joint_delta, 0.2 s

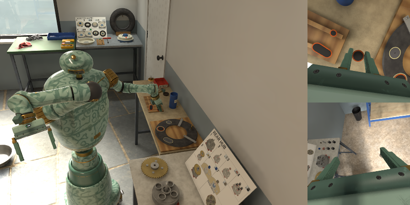R joints 127 -23 66 136 47 118 -125, 307 -458 444, 63 -26 -73, -48 -87 -11, 110. L joints -26 42 38 121 76 -116 -90, 278 560 71, 18 29 -94, 84 -55 0, 31. Torso joints 370. Base. Camera 1014 -801 1131, -42 72 -54, 85 53 5

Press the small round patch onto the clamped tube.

R502500499499498500500500 L570550404500517489532494 B500500500
